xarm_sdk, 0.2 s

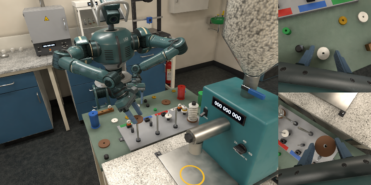R 641 -101 157, 35 36 -87, 71 -70 0, 57. L 340 19 35, 43 -25 -87, -49 -87 0, 56. Base. Camera 1327 -368 709, -80 33 -50, 41 91 -5
right.set_servo_cartesian([640.7, -101.5, 157.3, 179.9, -30.1, 45.7])
right.set_gripper_position(443)
left.set_servo_cartesian([340.5, 19.4, 34.9, -179.9, -29.9, -29.6])
left.set_gripper_position(429)
base.move(0.0, 0.0, 0.0)

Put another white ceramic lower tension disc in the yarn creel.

right.set_servo_cartesian([640.4, -101.8, 153.8, 179.9, -30.1, 45.7])
right.set_gripper_position(367)
left.set_servo_cartesian([340.5, 19.4, 25.9, -179.9, -29.9, -29.6])
base.move(-0.1, 0.0, 0.0)
